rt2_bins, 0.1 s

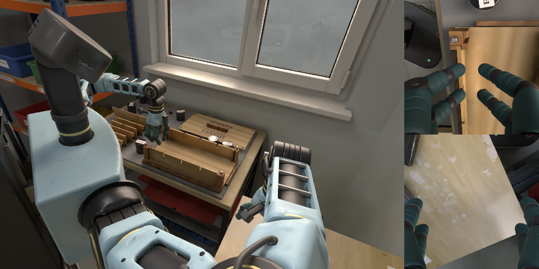R 363 -304 206, 0 0 -100, 0 100 0, 112, tips 19 -66 131, 19 66 131, -19 66 131, -19 -66 131. L 349 267 132, -1 -2 -100, 87 49 -2, 14, tips 19 15 131, 19 -15 131, -19 -16 131, -19 15 131. Base. Camera 35 -483 700, 49 67 -56, 83 -55 6

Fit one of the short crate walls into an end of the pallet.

0 128 128 128 128 128 128 0 128 128 128 128 128 128 128 128 128 128 128 128 120 144 128 128 128 128 223 128 128 128 128 128 128 128 128 128 128 128 128 128 128 128
